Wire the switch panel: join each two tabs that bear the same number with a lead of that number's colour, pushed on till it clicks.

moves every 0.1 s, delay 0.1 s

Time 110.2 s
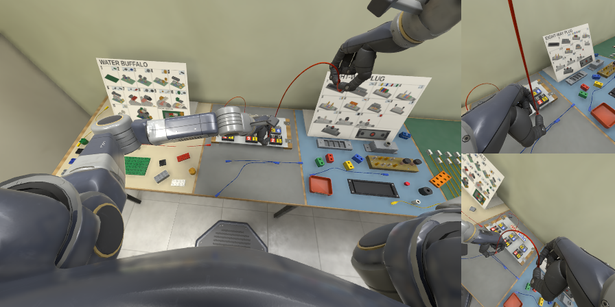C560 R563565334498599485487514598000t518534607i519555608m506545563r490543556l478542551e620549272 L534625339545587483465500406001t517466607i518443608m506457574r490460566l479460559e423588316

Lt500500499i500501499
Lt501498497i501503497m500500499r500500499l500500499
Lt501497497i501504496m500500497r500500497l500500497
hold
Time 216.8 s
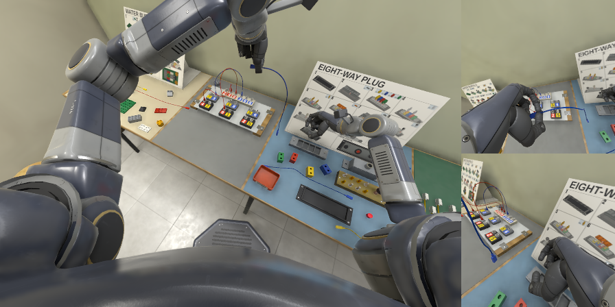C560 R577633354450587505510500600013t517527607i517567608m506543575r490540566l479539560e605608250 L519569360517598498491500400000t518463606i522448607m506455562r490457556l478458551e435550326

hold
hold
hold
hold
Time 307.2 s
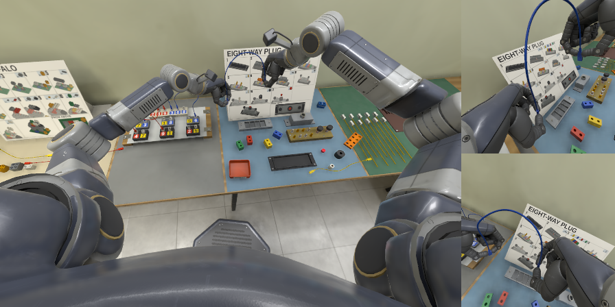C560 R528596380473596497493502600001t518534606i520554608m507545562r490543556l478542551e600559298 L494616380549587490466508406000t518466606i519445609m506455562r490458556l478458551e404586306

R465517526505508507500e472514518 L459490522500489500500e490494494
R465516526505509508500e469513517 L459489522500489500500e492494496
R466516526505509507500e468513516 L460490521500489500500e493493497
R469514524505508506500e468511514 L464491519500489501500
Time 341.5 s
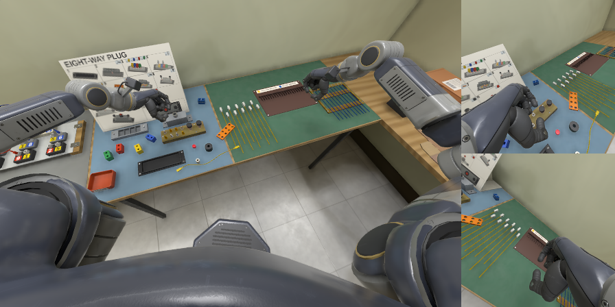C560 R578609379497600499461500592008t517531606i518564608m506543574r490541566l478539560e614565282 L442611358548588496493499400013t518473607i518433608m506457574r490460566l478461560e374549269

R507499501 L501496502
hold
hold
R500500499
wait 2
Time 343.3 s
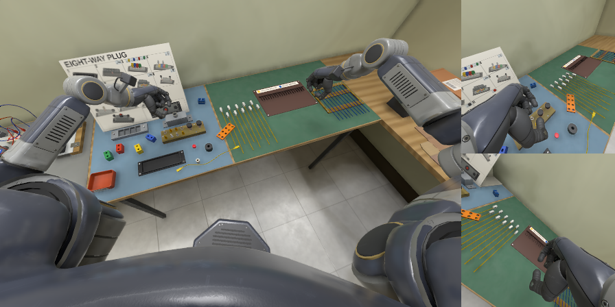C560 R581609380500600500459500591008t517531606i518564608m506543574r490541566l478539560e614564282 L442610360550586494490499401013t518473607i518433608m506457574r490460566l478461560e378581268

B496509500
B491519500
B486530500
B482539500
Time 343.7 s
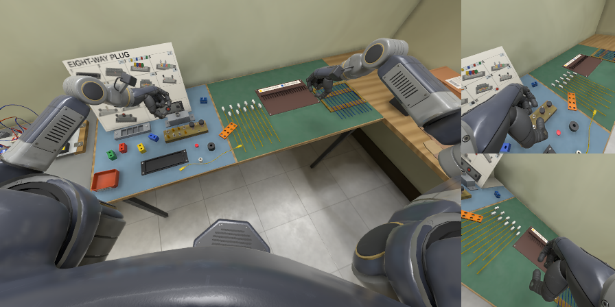C560 R580610380499600500459500591008t517531606i518564608m506543574r490541566l478539560e614564282 L441609359549587494489499401013t518473607i518433608m506457574r490460566l478461560e378581268

B478547499
B476553499
B474557499
B473558500
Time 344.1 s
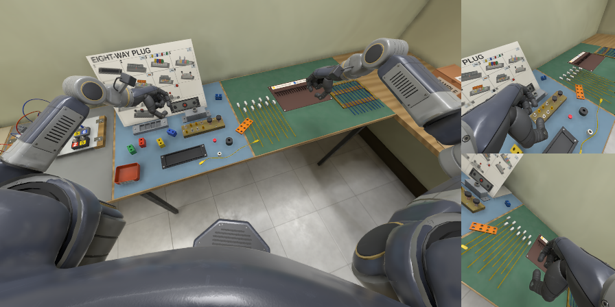C560 R581609380500600500459500591008t517531606i518564608m506543574r490541566l478539560e614564282 L442610360550587494490499401013t518473607i518433608m506457574r490460566l478461560e378581268

B473558500
R500499499 B474556500
B476552499
B479546499
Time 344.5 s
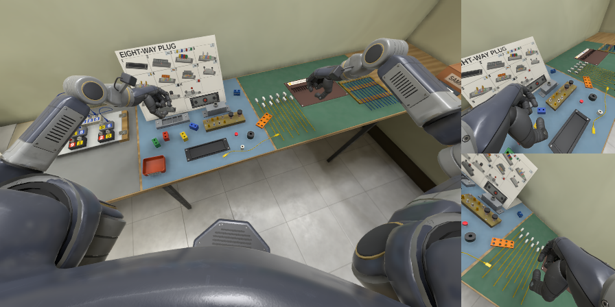C560 R581609380500600500459500591008t517531606i518564608m506543574r490541566l478539560e615564283 L442610360550586494490499401013t518473607i518433608m506457574r490460566l478461560e379581268

B482538499
B486529500
B491519500
B496509500
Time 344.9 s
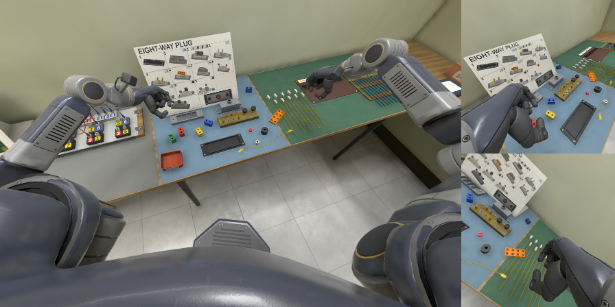C560 R581609380500600500459500591008t517531606i518564608m506543574r490541566l478539560e616564283 L443610360550586494490499401013t518473607i518433608m506457574r490460566l478461560e380581269

hold
hold
hold
hold
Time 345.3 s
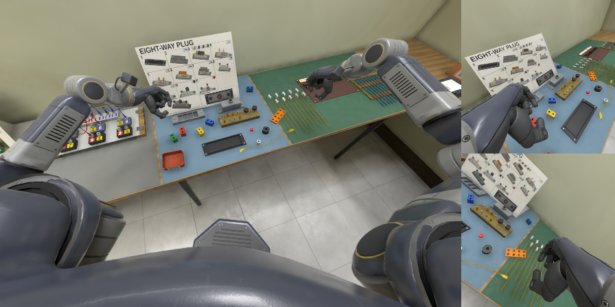C560 R581610380500600500459500591008t517531606i518564608m506543574r490541566l478539560e613564282 L442610360550587494489499401013t518473607i518433608m506457574r490460566l478461560e377581268

hold
hold
hold
hold
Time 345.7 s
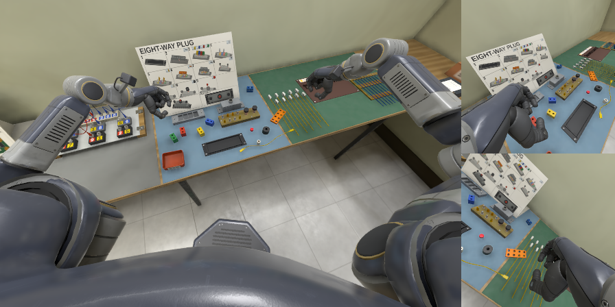C560 R581609380500600500459500591008t517531606i518564608m506543574r490541566l478539560e614564283 L442610360550586494490499401013t518473607i518433608m506457574r490460566l478461560e378581268

hold
R500505499
R499512499
R499523499
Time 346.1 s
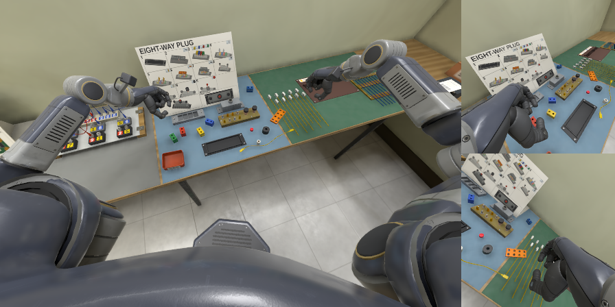C560 R581612380500600500459500591008t517531606i518564608m506543574r490541566l478539560e614565282 L442610360550586494490499401013t518473607i518433608m506457574r490460566l478461560e378581268

R500533500
R500542500e495520501
R500547500e494521500
R500549499e492524501
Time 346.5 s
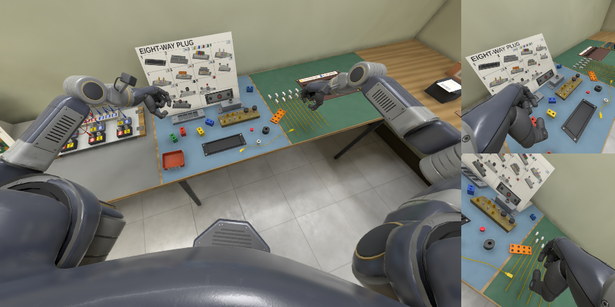C560 R580627381500600500459500591008t517531606i518564608m506543574r490541566l478539560e613571282 L442610360550586494490499401013t518473607i518433608m506457574r490460566l478461560e378581268

R499548499
R500543499
R500536499
R500525499
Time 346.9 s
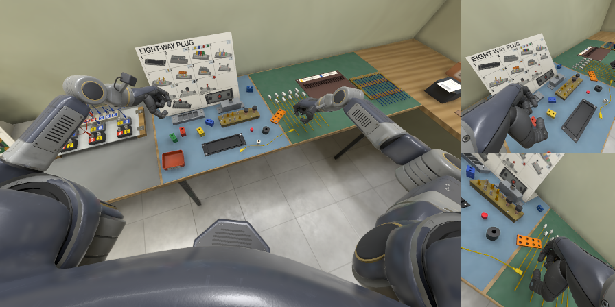C560 R580649381500600500459500591008t517531606i518564608m506543574r490541566l478539560e608584283 L442610360550586494490499401013t518473607i518433608m506457574r490460566l478461560e378581268

R500516499
R500507499
hold
hold
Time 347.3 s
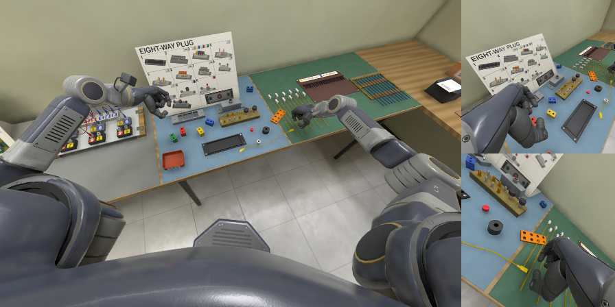C560 R580653381500600500459500591008t517531606i518564608m506543574r490541566l478539560e606587283 L442610360550586494489499401013t518473607i518433608m506457574r490460566l478461560e378581268

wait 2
R500499499500499500500
hold
R500499499
hold
R501499499
hold
R499501499
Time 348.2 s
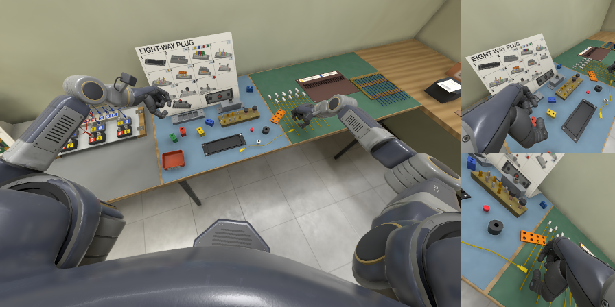C560 R580653381500600500459500591008t517531606i518564608m506543574r490541566l478539560e606587283 L442610360550586494489499401013t518473607i518433608m506457574r490460566l478461560e378581268

R497504498
R494509497e498501502
R491514496
R490518495
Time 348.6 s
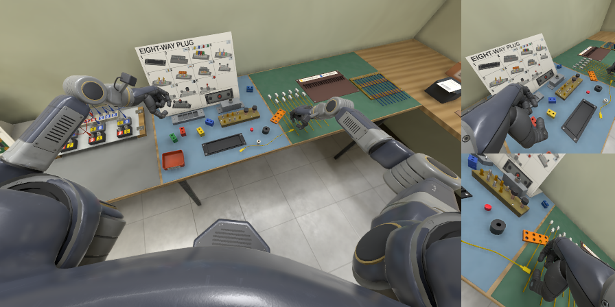C560 R579656380500600500459500591008t517531606i518564608m506543574r490541566l478539560e606587283 L442609360550586494490499401013t518473607i518433608m506457574r490460566l478461560e378581268

R490521495
R492520496
R495515497
R498510498
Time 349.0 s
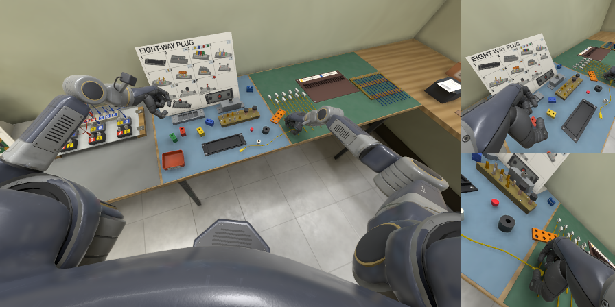C560 R575665379500600500459500591008t517531606i518564608m506543574r490541566l478539560e603591283 L442609360550586494489499401013t518473607i518433608m506457574r490460566l478461560e378581268

R500506499
R500503499
hold
hold
R500500499500499500500t500504500i500496500
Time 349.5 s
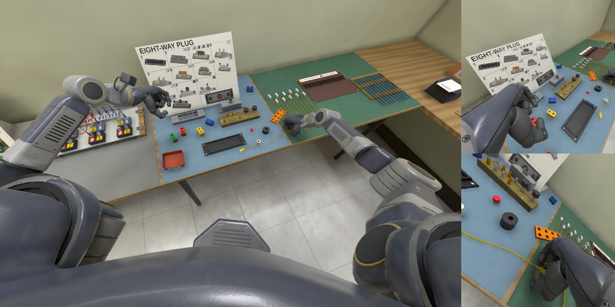C560 R574667379500600500459500591008t517531606i518563608m506543574r490541566l478539560e602593283 L442609360550586494489499401013t518473607i518433608m506457574r490460566l478461560e378581268

Rt500505500i500495500
hold
Ri501495500
Ri501495500
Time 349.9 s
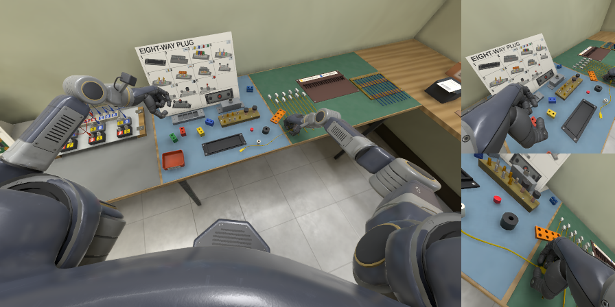C560 R574667379500600500458500591001t517535606i518559608m506543574r490541566l478539560e602593283 L442609360550586494489499401013t518473607i518433608m506457574r490460566l478461560e378581268

Rt500501500
Rt500502500i500495500
Rt500503500i500496500
Rt500503500i500496500
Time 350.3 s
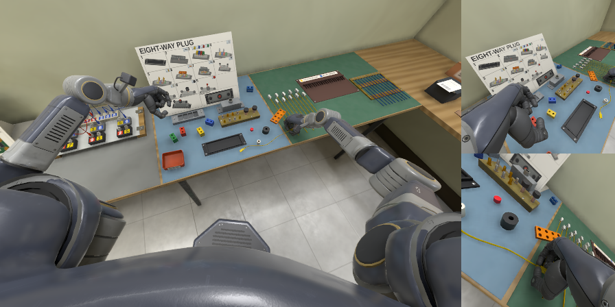C560 R574667379500600500458500591000t517537607i519554608m506543574r490541566l478539560e602593283 L442609360550586494489499401013t518473607i518433608m506457574r490460566l478461560e378581268

Rt500500499i500499499
Rt501502498i501497498m500500498r500500499l501500498
Rt501504497i501495497m500500497r500500497
Rm500500497l501500497
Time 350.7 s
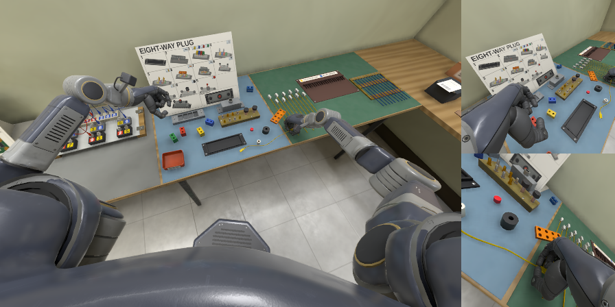C560 R574667379500600500458500591000t518537606i519553608m506543573r490540565l479539559e602593283 L442609360550586494489499401013t518473607i518433608m506457574r490460566l478461560e378581268

Rt500505498m500500497r500500497
Ri501495497m500500497r500500497l501500497
Rm500500497r500500497
Rm500500497r500500497l500500498
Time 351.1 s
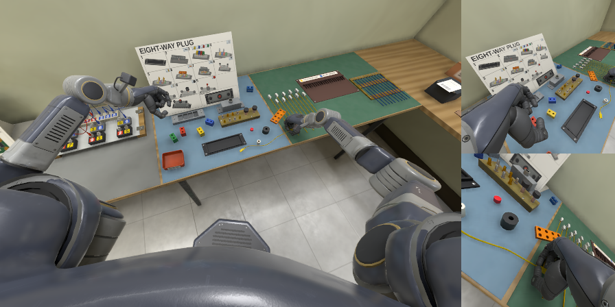C560 R574667379500600500458500591000t518538606i519553608m507543569r490540561l479539555e602593283 L442609360550586494489499401013t518473607i518433608m506457574r490460566l478461560e378581268

Rm500500497r500500497l500500498
R500499499
R500498499m500500497r500501497l500501498
R500496499
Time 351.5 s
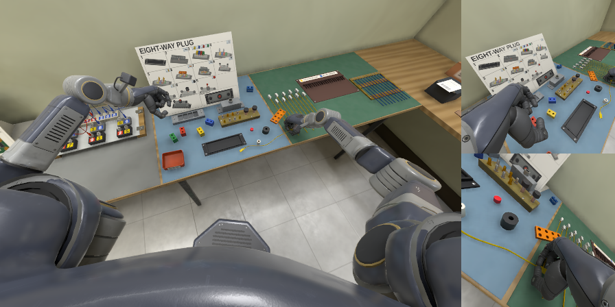C560 R574667379500600500458500591000t518538606i519553608m507543566r491540558l479540553e602593283 L442609360550586494489499401013t518473607i518433608m506457574r490460566l478461560e378581268

R500493498
R498489498501501500500i501494497m500501498r499501499l500501499
R496485497500502500500e507490499 L500500499
R494481495500503501500e509487499 L500501499
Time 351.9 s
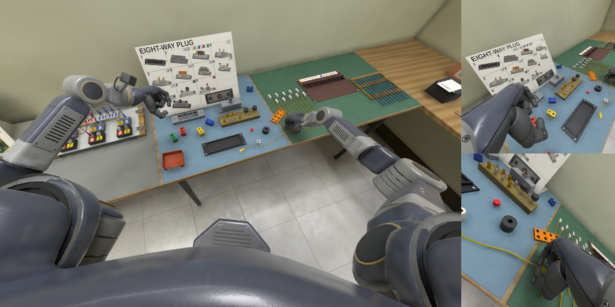C560 R574664378500600500459500591000t518538606i519553608m507544563r490541557l478541552e603592282 L442609360550586494489499401013t518473607i518433608m506457574r490460566l478461560e378581268

R492477494500503501500m500501500r500502499l500501499 L500502499
R490473492500504502500 L500502499
R487468491499505502500 L500503499
R485464489499506502500 L500503499
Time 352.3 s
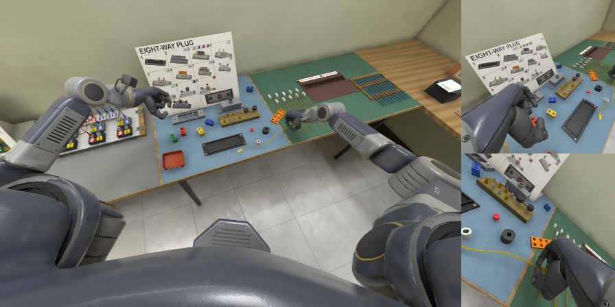C560 R570654376498600500464499593000t518537606i519553608m507545563r490543556l478542551e608587281 L442611360550586494490499401013t518473607i518433608m506457574r490460566l478461560e378582268

R482461488500507502500e510481498 L500504499
R480459486500508503500e509480499 L500504498
R478457485499509504500e508480499 L500505498
R476455485499509504500 L500505499
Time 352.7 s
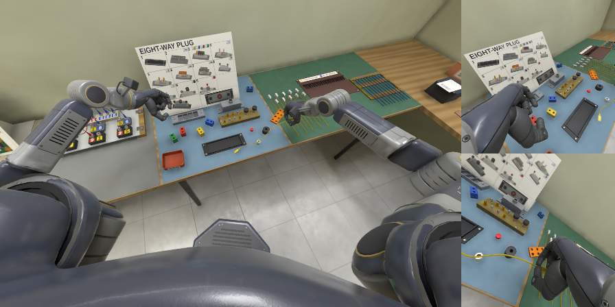C560 R562636371494600500475498597000t518538606i519553608m507545563r490543556l478542551e613579279 L442613360550586494490499401013t518473607i518433608m506457574r490460566l478461560e378583267

R474455485499509503500 L500506500
R472458485499509503500 L500507499501499500500
R469461486499508503500e495482514 L500509499
R467463487499508503500e491480519 L500510499
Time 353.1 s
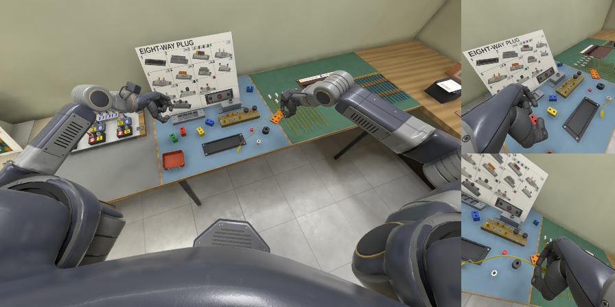C560 R550618365490599500488498599000t518538606i519553608m507545563r490543556l478542551e614571281 L442616360550586495490500400013t518473607i518433608m506457574r490460566l478461560e379585266

R465465488499507502500e487482522 L500511499
R462468488499506502500e484482524 L500513499
R459471489499506503500e480482526 L500514499
R458474490500506502500e476484527 L500515499
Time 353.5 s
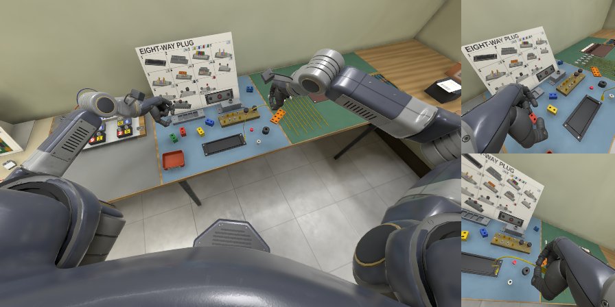C560 R533603360487599501499499600000t518538606i519553608m507545563r490543556l478542551e609563290 L442622360550586495490500400013t518473607i518433608m506457574r490460566l478461560e380587265

R457477491500505501500e472483528 L500515499
R460481492499504501500 L500515499
R463484493499503502500 L501514499
R468486494500502502500 L501511499
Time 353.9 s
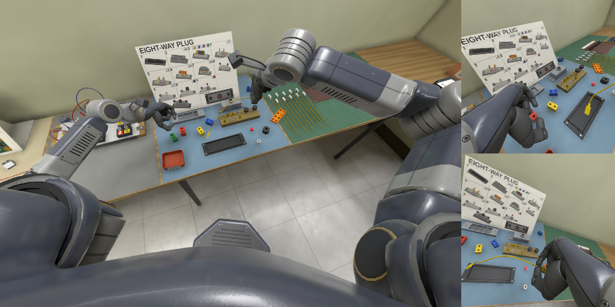C560 R515593357485599501506500600000t518538606i519553608m507545563r490543556l478542551e597555301 L442628360550586495490500400013t518473607i518433608m506457574r490460566l478461560e382591264

R473489494500502501500 L501510499
R478490495500502501500e479490511 L501508499
R482492496 L501506498
R488494497500501500500 L501504499
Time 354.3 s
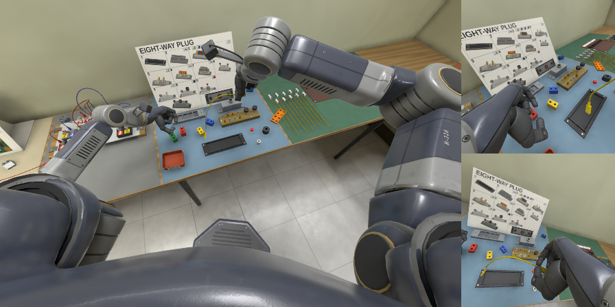C560 R503589355483599501509500600000t518538606i519553608m507545563r490543556l478542551e587552308 L442633360550586495490500400013t518473607i518433608m506457574r490460566l478461560e383594264

R492496497 L501503499
hold
R500499499t500504499i501494496
hold
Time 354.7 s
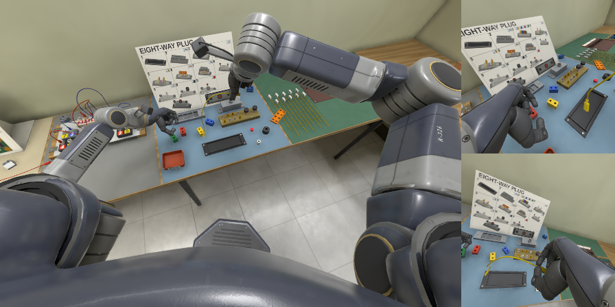C560 R500587354483599501510500600000t518538606i519553608m507545563r490543556l478542551e582550310 L442634360550586495490500400013t518473607i518433608m506457574r490460566l478461560e384594263

hold
hold
hold
hold
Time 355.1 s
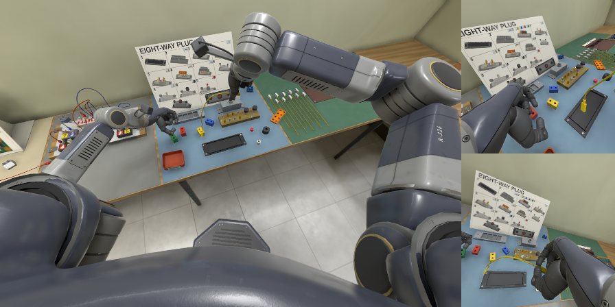C560 R500587354483599501510500600000t518538606i519553608m507545563r490543556l478542551e582550310 L442634360550586495490500400013t518473607i518433608m506457574r490460566l478461560e384594263

R502500498
hold
hold
hold
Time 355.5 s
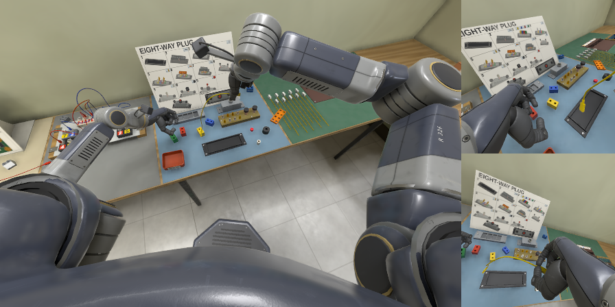C560 R500587354483599501510500600000t518538606i519553608m507545563r490543556l478542551e583550310 L442634360550586495490500400013t518473607i518433608m506457574r490460566l478461560e384594263

hold
L504499498498500502500e497493507
L508499497496499504500e496488512
L514500495492497506500
L519500494489496508500
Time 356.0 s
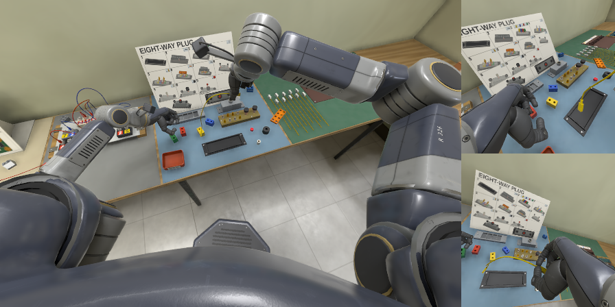C560 R500587354483599501510500600000t518538606i519553608m507545563r490543556l478542551e583550310 L443634359548588493491497400013t518473607i518433608m506457574r490460566l478461560e383592266

R501500499 L521500493488496510500
L522500493488495511500
L522500493488495510500
L523500494488496509500e512483539
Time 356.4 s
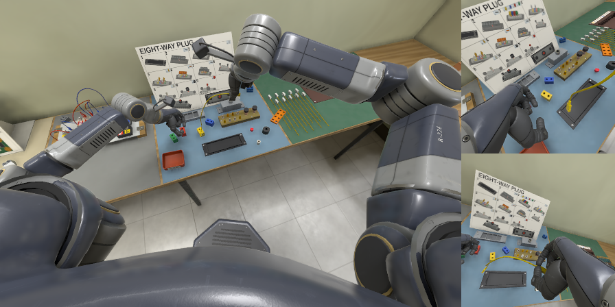C560 R500588354483599501510500600000t518538606i519553608m507545563r490543556l478542551e583551310 L452635356534591478501477403013t518473607i518433608m506457574r490460566l478461560e384583282

Ri502493495 L524502495491496508500e515486537
L526504496494497506500
L525505497496499503500
L522504498
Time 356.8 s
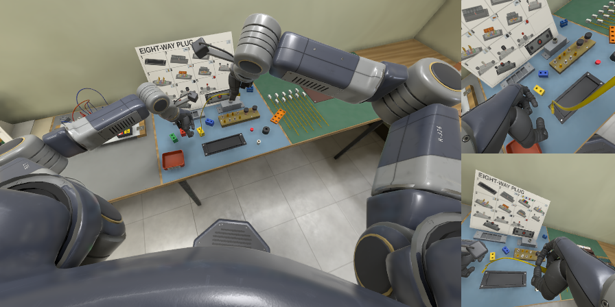C560 R500588354483599501510500600000t518537607i521552608m507545563r490543556l478542551e582550310 L462636354526591468508465407013t518473607i518433608m506457574r490460566l478461560e390579295

L515503498
L509502499
hold
hold
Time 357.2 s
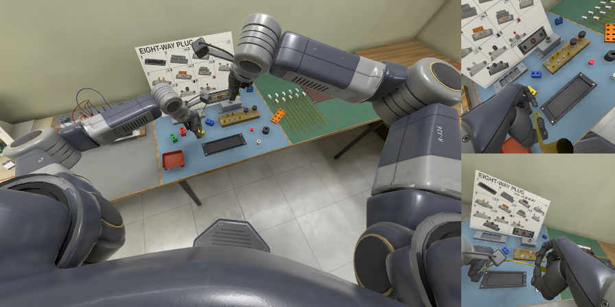C560 R500588354483599501510500600000t518537607i522552608m507545563r490543556l478542551e582550310 L468638353526591467508464407013t518473607i518433608m506457574r490460566l478461560e393580298

hold
hold
L501499499
L501499498500498499500
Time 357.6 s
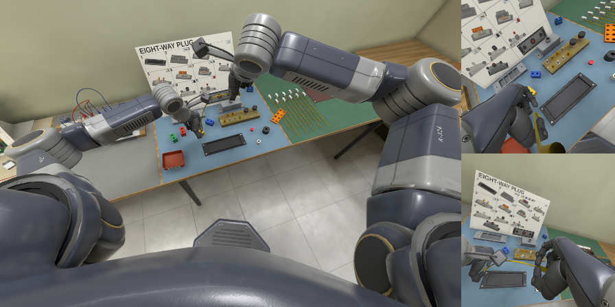C560 R500588354483599501510500600000t518537607i522552608m507545563r490543556l478542551e582550310 L468638354526591468508464407013t518473607i518433608m506457574r490460566l478461560e393581298

L501499498500495497500
L500499497500494495500
L500499496500493494500
L500498497499493495500e496504493
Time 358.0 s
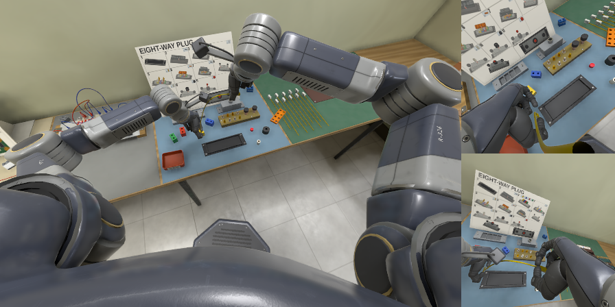C560 R500588354483599501510500600000t518537607i522552608m507545563r490543556l478542551e582550310 L468638353532590469512464408013t518473607i518433608m506457574r490460566l478461560e392582296

L500498497499493495500
Rt501504498 L500499497500493495500
L500499497500493495500
L501499497500495496500
